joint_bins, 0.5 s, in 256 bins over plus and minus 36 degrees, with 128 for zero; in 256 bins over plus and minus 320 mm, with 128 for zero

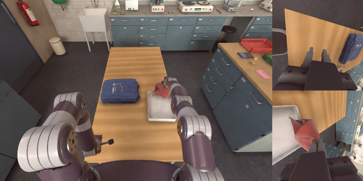R joints 5 78 24 16 1 17 -94, 774 -246 1013, 70 -5 -71, 71 -1 70, 9. L joints 10 23 75 102 0 -48 81, 319 235 934, 47 8 -88, 88 -1 47, 31. Torso joints 884. Base. Head 0 48. Camera 23 0 1758, 67 0 -74, 0 -100 0

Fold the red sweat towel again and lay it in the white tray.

128 135 123 126 128 128 128 14 128 128 128 128 128 128 128 84 128 128 128 128 128 128
